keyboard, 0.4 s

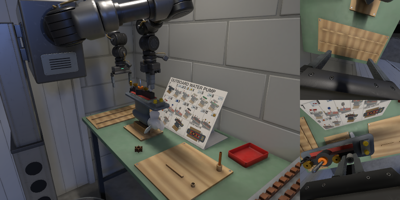R -6 277 986, 0 100 0, 57 0 -82, 21. L -197 347 1312, 0 100 0, -82 0 -57, 110. Base. Camera 560, -1 34 94, 100 3 0

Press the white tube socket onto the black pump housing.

R> f6 x9
